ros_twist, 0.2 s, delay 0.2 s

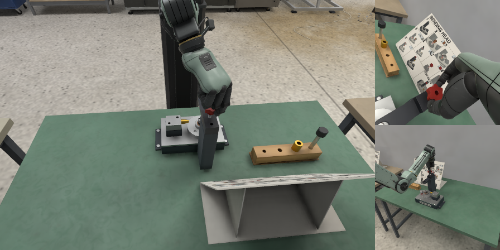R 727 -39 272, 0 0 -100, 87 49 0, 19, tips 20 30 149, 20 82 150, 8 54 75, -13 51 67. Base. Camera 1158 -185 677, -67 12 -73, 16 99 2

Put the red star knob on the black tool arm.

twist: {linear: {x: 0.001, y: 0.000, z: -0.010}, angular: {x: 0.00, y: 0.00, z: 0.00}}
gripper: {position: 0.003}
thumb: {thumb_x: 0.000, thumb_y: 0.000, thumb_z: 0.000}
index: {index_x: 0.000, index_y: 0.000, index_z: 0.000}
middle: {middle_x: 0.000, middle_y: 0.000, middle_z: 0.000}
ring: {ring_x: 0.000, ring_y: 0.000, ring_z: 0.000}
cmd_vel: {linear: {x: 0.000, y: 0.000}, angular: {z: 0.00}}
